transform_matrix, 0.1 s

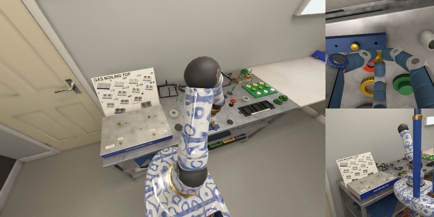R 302 -267 927, 1 0 -100, 64 77 0, 9, tips 0 -13 146, 10 6 147, -12 7 146. Base. Camera 13 127 1595, 61 -19 -77, -31 -95 0
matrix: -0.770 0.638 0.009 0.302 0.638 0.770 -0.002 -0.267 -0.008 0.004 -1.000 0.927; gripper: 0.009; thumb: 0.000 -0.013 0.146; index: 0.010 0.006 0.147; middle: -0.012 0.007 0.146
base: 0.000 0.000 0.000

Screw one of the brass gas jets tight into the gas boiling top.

matrix: -0.861 0.509 0.009 0.306 0.509 0.861 -0.001 -0.254 -0.008 0.004 -1.000 0.942; gripper: 0.001; thumb: 0.000 -0.005 0.143; index: -0.003 -0.001 0.141; middle: -0.001 0.000 0.141
